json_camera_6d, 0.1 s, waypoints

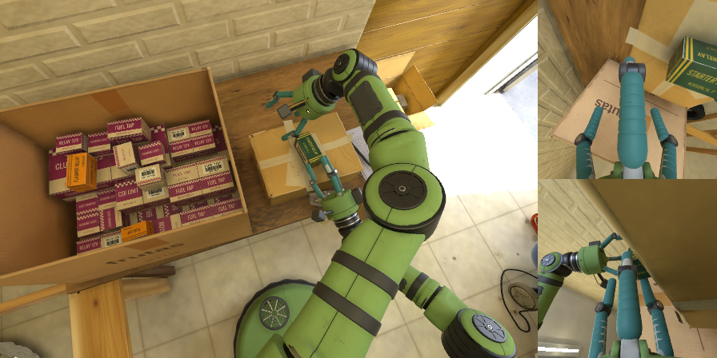R 130 -41 685, -43 -90 2, -15 9 98, 47. L 37 -154 684, -53 20 82, 74 58 34, 90. Camera 785, 3 -34 -94
{"right": {"position": [0.130, -0.041, 0.685], "rotation": [0.891, -0.418, 0.175, -0.149, 0.093, 0.984], "gripper": 0.047}, "left": {"position": [0.037, -0.154, 0.684], "rotation": [0.404, -0.790, 0.461, 0.742, 0.577, 0.340], "gripper": 0.090}}

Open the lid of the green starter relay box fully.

{"right": {"position": [0.130, -0.041, 0.686], "rotation": [0.893, -0.415, 0.175, -0.146, 0.099, 0.984], "gripper": 0.044}, "left": {"position": [0.075, -0.091, 0.661], "rotation": [0.432, -0.676, 0.598, 0.799, 0.594, 0.095], "gripper": 0.090}}
